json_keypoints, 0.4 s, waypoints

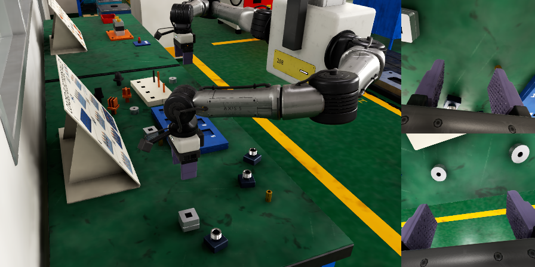R 320 -390 149, 0 0 -100, -14 -99 0, 94. L 626 228 95, 0 0 -100, -14 -99 0, 60. Base. Camera 951 906 630, -42 -76 -51, -88 48 0
{"right": {"points": [320.3, -389.9, 268.8, 327.6, -333.3, 148.9, 312.2, -446.2, 148.8]}, "left": {"points": [625.8, 228.5, 215.1, 620.0, 188.5, 95.2, 631.3, 267.6, 94.9]}, "base": [0.0, 0.0, 0.000]}

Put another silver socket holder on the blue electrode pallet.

{"right": {"points": [320.7, -390.0, 268.8, 328.0, -333.4, 148.8, 312.5, -446.4, 148.8]}, "left": {"points": [668.0, 329.7, 195.0, 662.4, 290.0, 75.0, 673.6, 369.1, 74.9]}}
